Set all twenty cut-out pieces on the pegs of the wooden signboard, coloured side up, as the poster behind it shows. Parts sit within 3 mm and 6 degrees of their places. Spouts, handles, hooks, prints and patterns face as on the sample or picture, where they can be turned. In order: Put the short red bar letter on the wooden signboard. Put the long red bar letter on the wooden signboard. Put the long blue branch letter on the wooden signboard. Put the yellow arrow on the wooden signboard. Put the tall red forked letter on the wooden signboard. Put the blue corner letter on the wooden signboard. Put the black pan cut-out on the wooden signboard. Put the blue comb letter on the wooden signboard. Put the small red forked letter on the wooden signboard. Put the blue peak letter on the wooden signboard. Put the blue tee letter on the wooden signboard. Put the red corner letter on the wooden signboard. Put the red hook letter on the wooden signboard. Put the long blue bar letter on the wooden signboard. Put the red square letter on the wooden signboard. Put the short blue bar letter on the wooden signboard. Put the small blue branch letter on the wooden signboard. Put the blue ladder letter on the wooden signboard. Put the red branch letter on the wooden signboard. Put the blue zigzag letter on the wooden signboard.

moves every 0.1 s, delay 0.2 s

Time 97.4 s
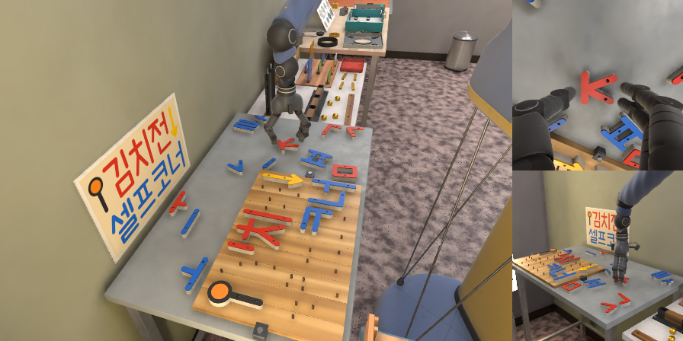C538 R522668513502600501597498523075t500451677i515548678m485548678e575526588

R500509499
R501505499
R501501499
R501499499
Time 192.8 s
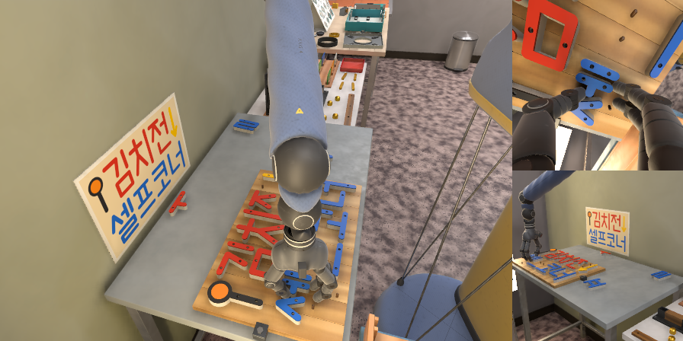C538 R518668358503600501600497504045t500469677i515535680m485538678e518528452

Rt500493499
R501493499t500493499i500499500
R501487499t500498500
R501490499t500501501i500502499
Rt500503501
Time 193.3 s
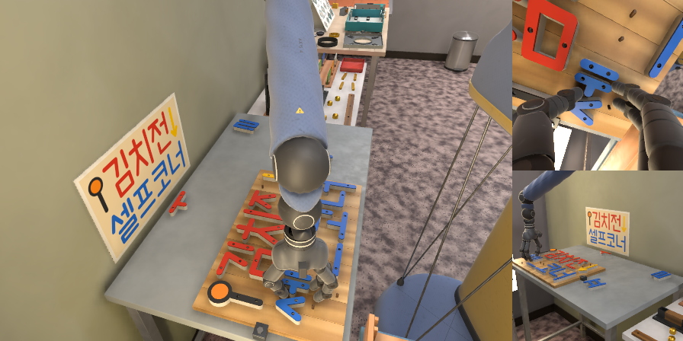C538 R518666358503600501600497504052t500461676i515533680m485538678e518527452

R501499500i500503499
R501497499t500494500i500507499m500503501
R501491499t500485500i500515499m500511500
R502487502t500478500i500521499m500519500
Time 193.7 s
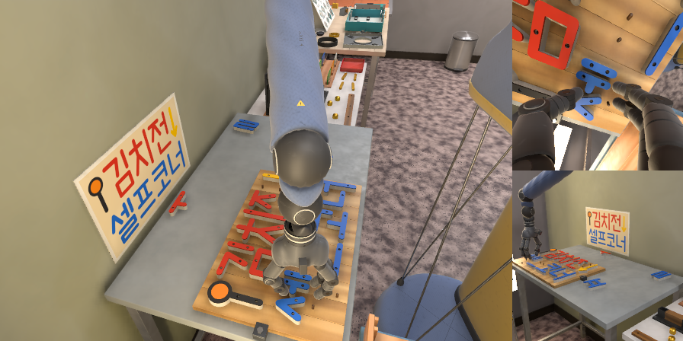C538 R518665358503600501600497504051t500464677i515536679m485539678e518526452

R504489510t500475500i500525500m500524500
R506494521500499500500t500478500i500523500m500523500
R509495535t500485500
R512495547500498500500t500493499e498492544
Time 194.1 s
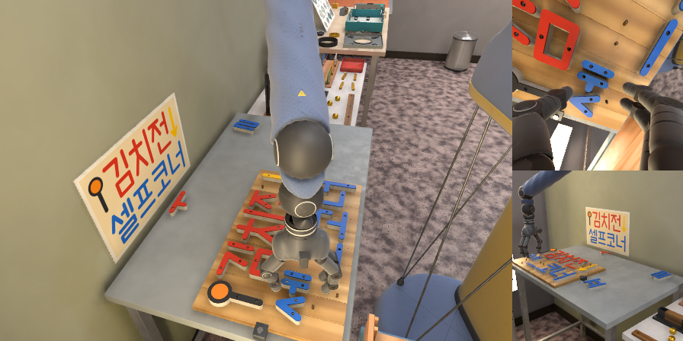C538 R519661363503600501600497504108t500434677i515564679m485564679e517523458

R514497555500497500500e499491551
R515499558500497500500e502493553
R515499559500498500500e504493556
R516500559500498500500e507494555
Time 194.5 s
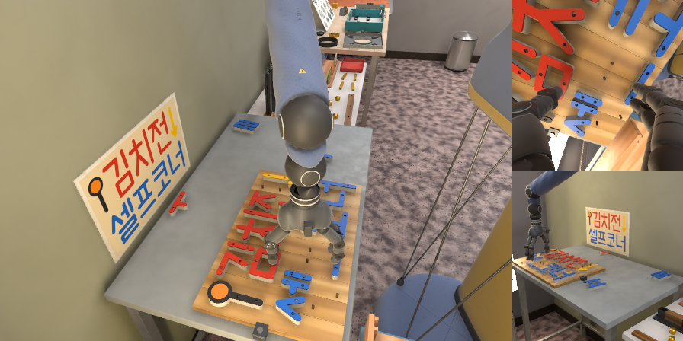C538 R523660383502600501600498508121t500428676i515571678m485571678e516519479

R515499558501498500500
R516500558501498499500
R515498558501498499500
R516499559500497499500e518495556
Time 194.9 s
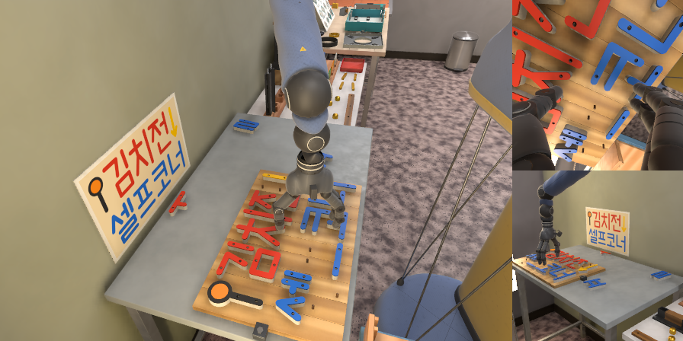C538 R529660409501600500599499511121t500427676i515571678m485571678e519516504

R515499559500497500500e521494556
R515499559501498500500e524495557
R515499558501498500500e527496556
R515499558500498500500e531494556
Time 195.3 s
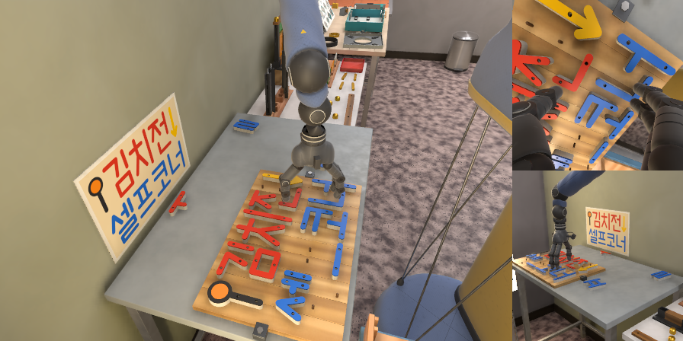C538 R534660436501600500599499515121t500427676i515571678m485571678e528514529

R516499558500498500500
R516499558501497500500
R515501557501497500500e541498553
R514502554e543502550
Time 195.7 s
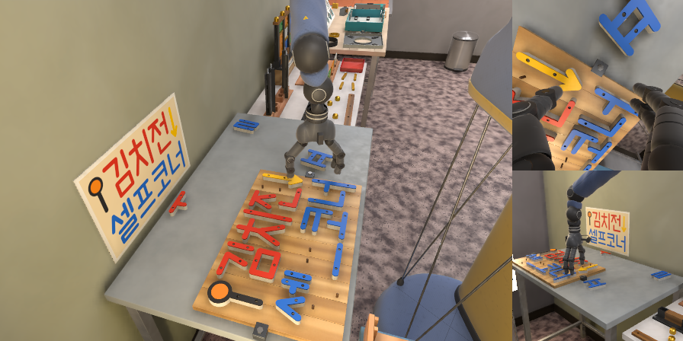C538 R540660463501600500598499518121t500427676i515571678m485571678e542512555

R512505546500499500500e546518549
R510507536500498500500e543527543
R507507524e530524529
R503505512501500500500e516515515
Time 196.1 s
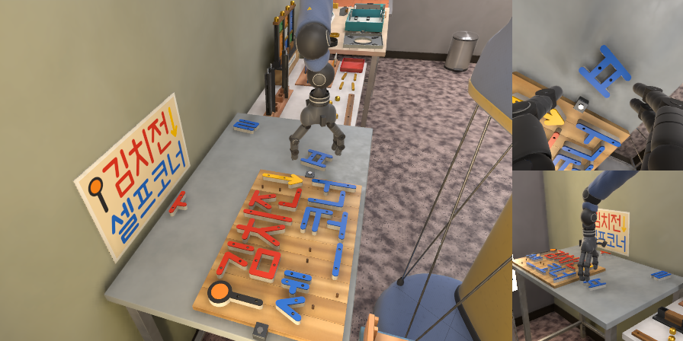C538 R544662486501600499598499521121t500427676i515571678m485571678e561517577

Re506509506
hold
hold
hold
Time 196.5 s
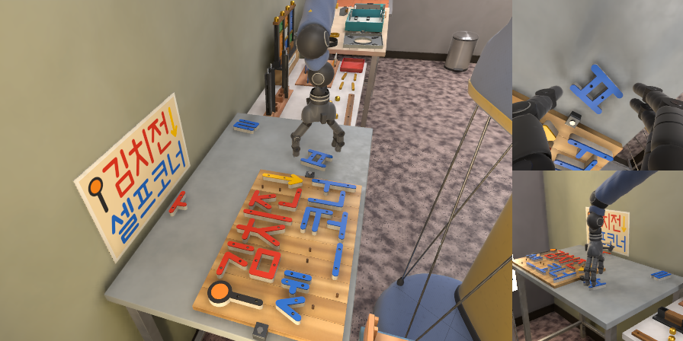C538 R545664491501600500598499522121t500427676i515571678m485571678e564521580

R502504500e505509504
R501510500e506517504
R501513499e506520504
R501512499e505516503
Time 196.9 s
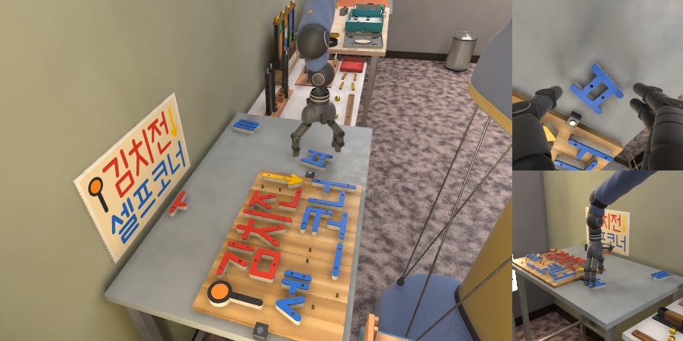C538 R545667491501600500598499522121t500427676i515571678m485571678e565524581

R501510499
R500506499
hold
R502500499
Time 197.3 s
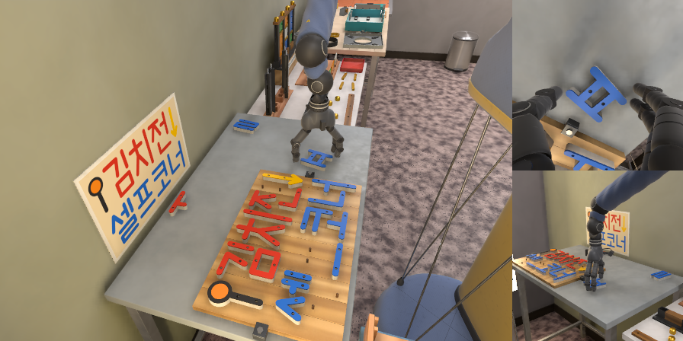C538 R545671491501600500598499522121t500427676i515571678m485571678e565529581

R502499499
hold
hold
hold
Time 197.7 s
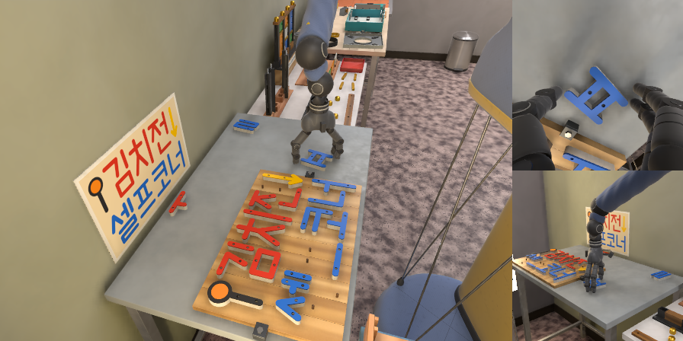C538 R545672491501600500598499522121t500427676i515571678m485571678e566530581

Rt500507501m500489502
hold
Rt500506500m500489501
Rt500504500m500492501
Rt500504500m500490501
hold
Rt500505500m500492500
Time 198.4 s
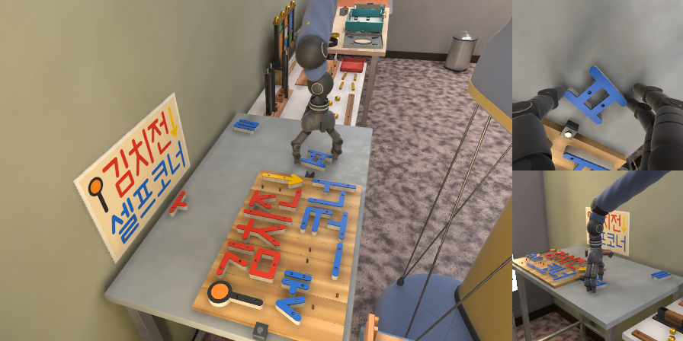C538 R546672491501600500598499522112t500432677i515571678m485562680e566529581

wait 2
R501489499
R500480497500499500500
R499475490500496500500
R496474481501491500500
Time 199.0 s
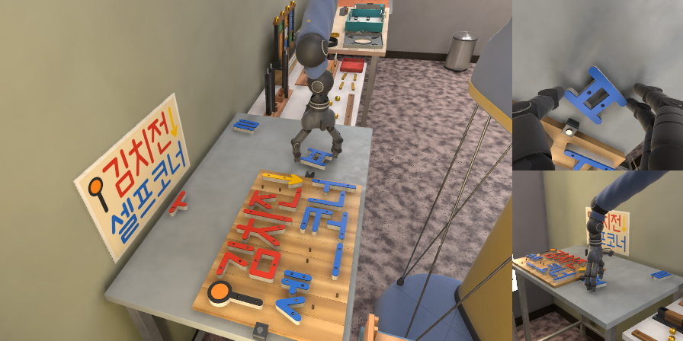C538 R546668491501600500597499522112t500432676i515571678m485562680e566527581

R493479465501484500500e470489476
R490486452500477500500e458492464
R487492444500473500500
R487496441500472499500
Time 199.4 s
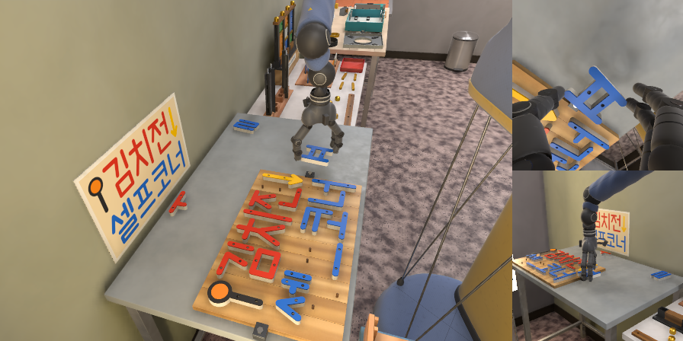C538 R542659474501600501587499549112t500432676i515571678m485562680e554523570

R487498439500471500500e455501445
R488499439500470500500e459498443
R488499439500471500500
R488499439500471500500
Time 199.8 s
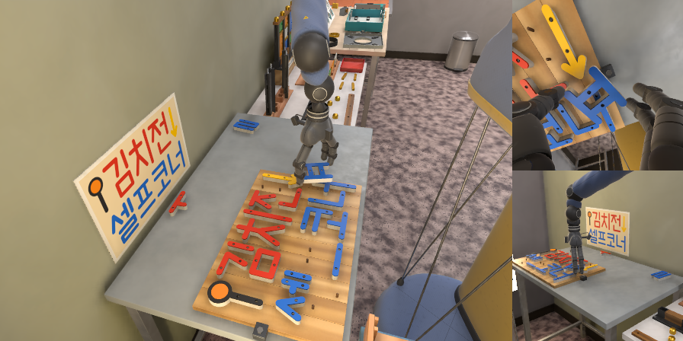C538 R537659447501600502557498582112t500432676i515571678m485562680e535522544

R487498439500471501500
R487498440499471501500e476498443
R487498440499471500500e480496443
R487498440500470500500e483498443
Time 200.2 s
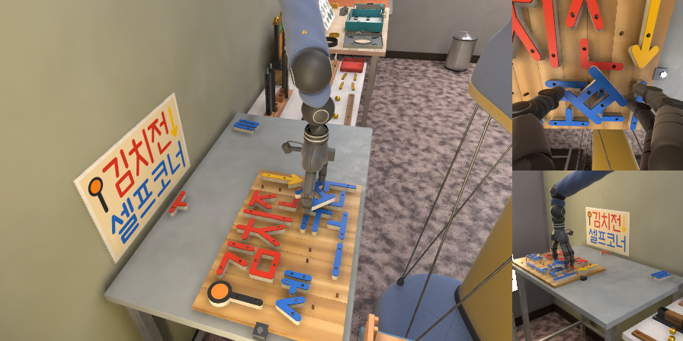C538 R532659420500600502515498599112t500432676i515571678m485562680e522522516

R488499440500471500500e486499443
R489502442499473500500e489500446
R490505449499476501500e493502452
R492507459499480501500e495503462
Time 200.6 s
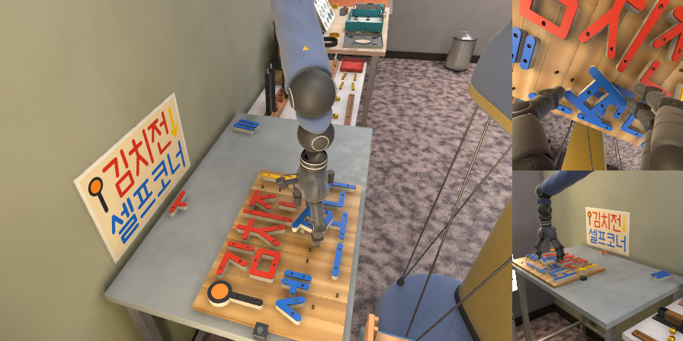C538 R528659397500600502477498597112t500432676i515571678m485562680e517521489

R495507473499487501500
R497505486499493501500
R500503494
hold
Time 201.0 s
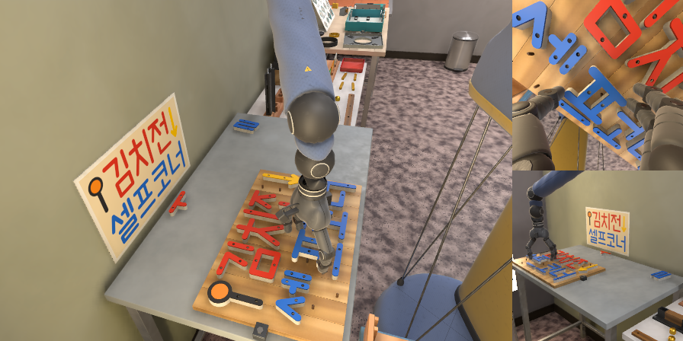C538 R525663384499600502456498590112t500432676i515571678m485562680e516522476

R501499499500500500500
hold
hold
R500499500
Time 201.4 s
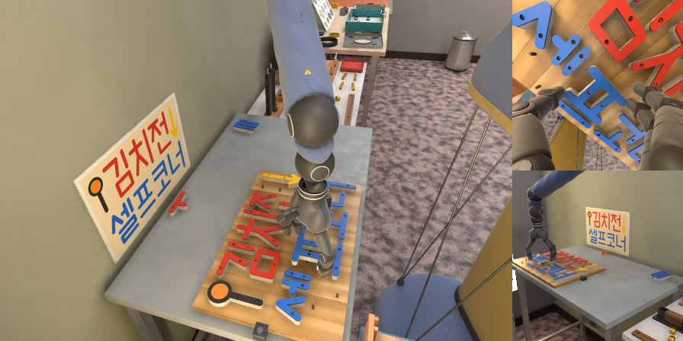C538 R525663384499600501455498589112t500432676i515571678m485562680e516522475

R500500502
R499500502500500501500
R500500502
R500500501
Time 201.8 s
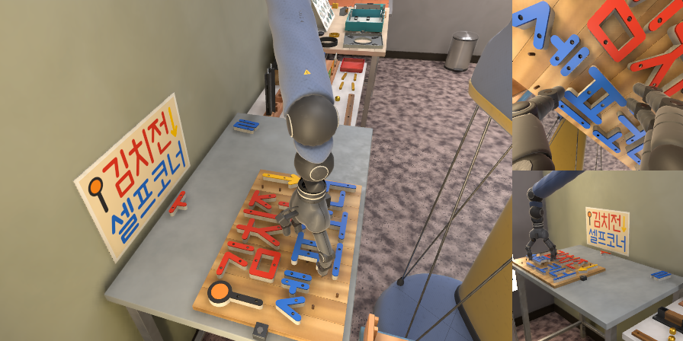C538 R525664385498600501455498589112t500432676i515571678m485562680e516522476

R501501499
R501502499
R501503499
R500504499
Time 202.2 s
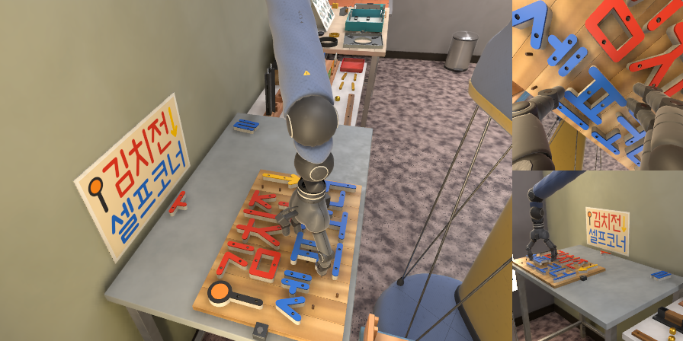C538 R525664385498600501455498589112t500432676i515571678m485562680e516523476

R500504499
R501504500
R501504499
R501504499
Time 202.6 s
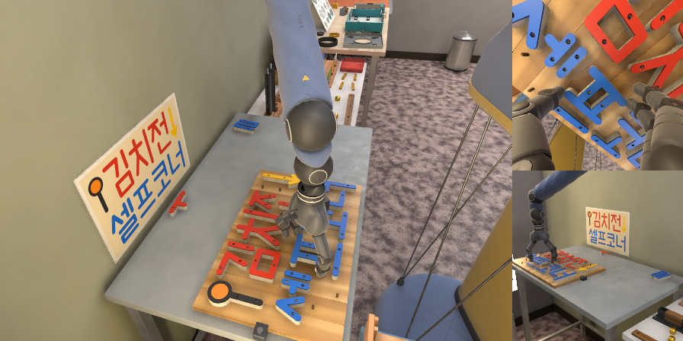C538 R524667385498600501455498589112t500432676i515571678m485562680e516524476

R501503499
hold
hold
Rt500497501m500506500
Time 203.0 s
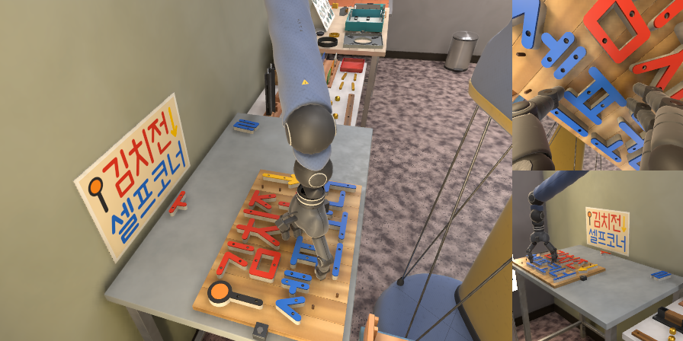C538 R524668385498600501455498589112t500432676i515571678m485562680e516525476

Rt500498501m500508499
Rm500510499
Rm500506499
Rm500501500
Rm500499500
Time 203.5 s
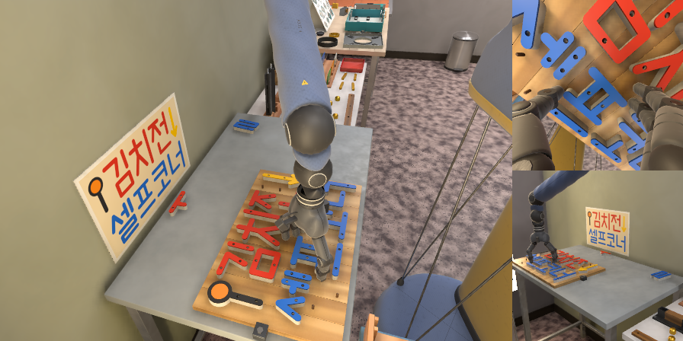C538 R524668385498600501455498589119t500430677i515571678m485572679e516526476

Rm500499499
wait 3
R501493499m500499500
R500486500500501500500t500504500i500497500m500496501
R495483503501507500500t500500499i500500499m500498501
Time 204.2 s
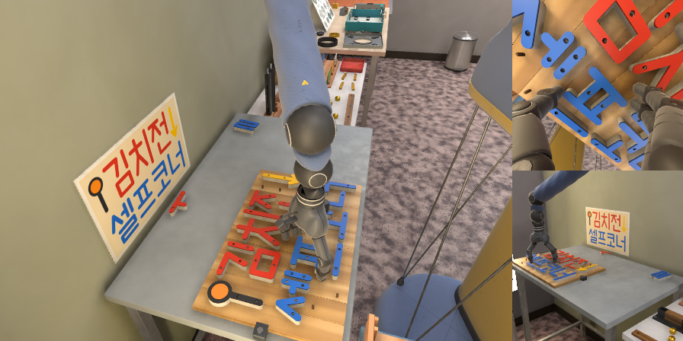C538 R524667385498600501455498589119t500430677i515571678m485570678e516525476

R488484508501515500500t500504500i500497500m500496500
R478487513500527499500t500498500i500499500m500501500
R470490519500537499500t500498500
R465495524500543499500
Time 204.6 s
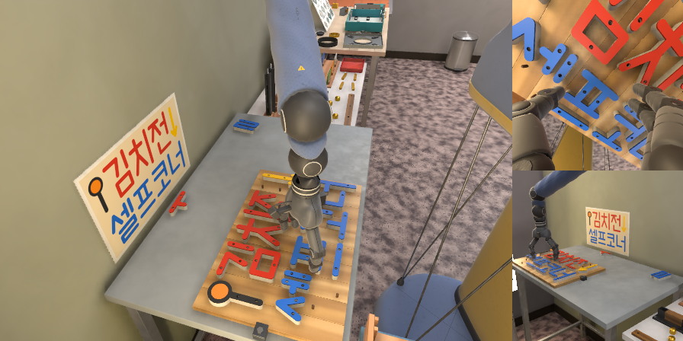C538 R519661388499600502478498597113t500432677i515569678m485567678e516523482

R462497525499547499500
R462499525499549499500e505515528
R461499526500549499500
R461499525499549500500
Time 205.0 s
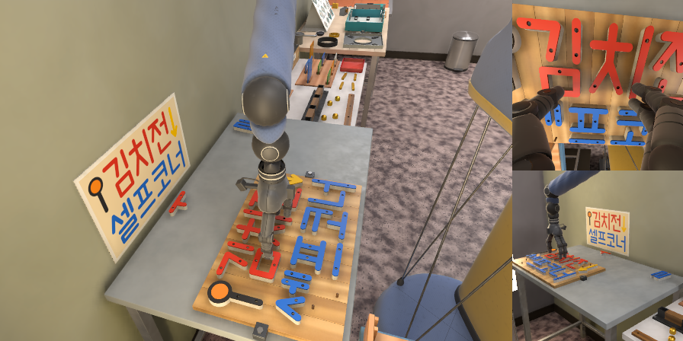C538 R502660399503600500546499589116t500430677i515569678m485569679e518528495

R462500525499548500500
R461498526499548500500
R461499526499549501500
R462499525499549502500e506512517
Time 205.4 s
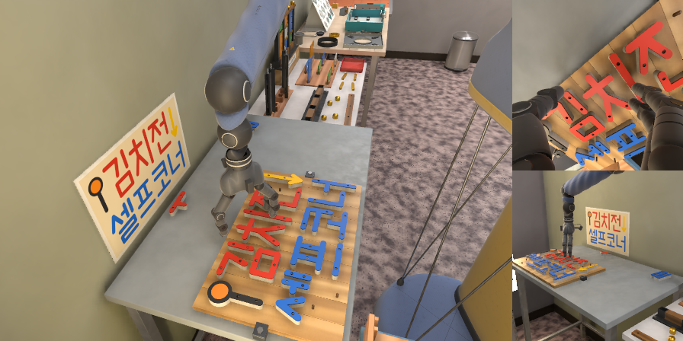C538 R481660411503600496597498525116t500430677i515569678m485569679e520535506

R463499526499549501500
R462498525499548502500
R461498525499548502500
R462499525500549502500
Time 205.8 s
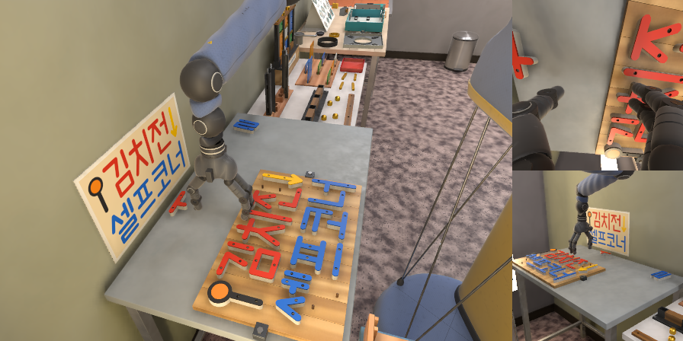C538 R463660422498600494588499452117t500430677i515569678m485569679e523540513

R462499525500549502500
R463500524500548502500
R464501523501546503500
R468504519501540503500e497509484
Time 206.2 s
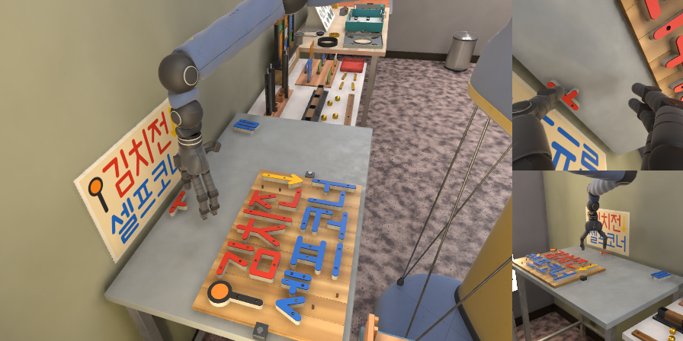C538 R448660432493600496540499408117t500430677i515569678m485569679e524546513

R475507515501532502500e497509482
R484507510501522502500e497508485
R492505505501512502500
R497502501501505501500
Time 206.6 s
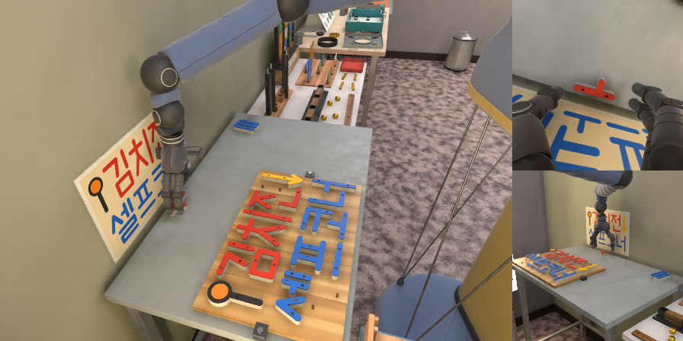C538 R435664440490600501489500401117t500430677i515569678m485569679e523550507

hold
hold
hold
hold
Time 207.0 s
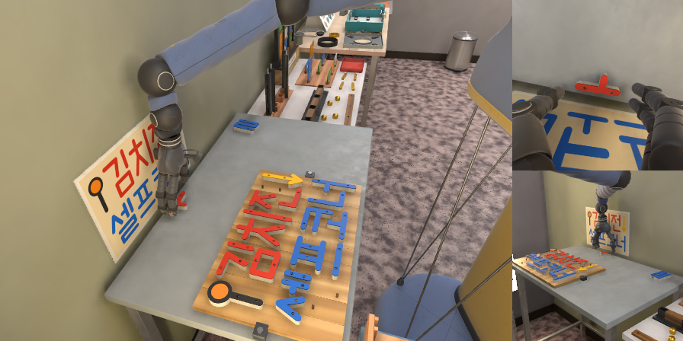C538 R434664440490599502486501401117t500430677i515569678m485569679e523550506

hold
hold
R501498498
hold
R501498499
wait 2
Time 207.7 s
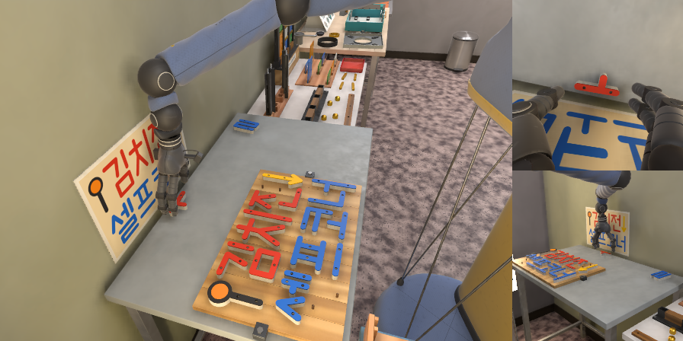C538 R434664440490599502487501401117t500430677i515569678m485569679e523550506

R502500499t500505500i500495500m500497500
R502503500
R502506500i500495500m500497500
R501508499t500502500m500496500
R501510499t500499500m500499500
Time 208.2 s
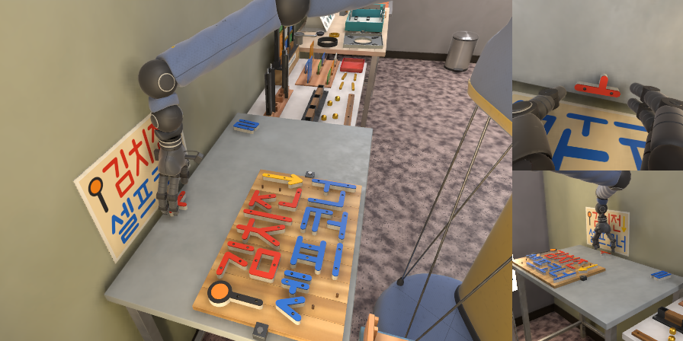C538 R435666440490599502487501401109t500434677i515564678m485566679e523551506

R501511499t500505500i500495500m500496500
R501509499t500500501i500499500m500500499
R501505499t500505500i500496500m500495500
Rt500499500i500502500m500500499
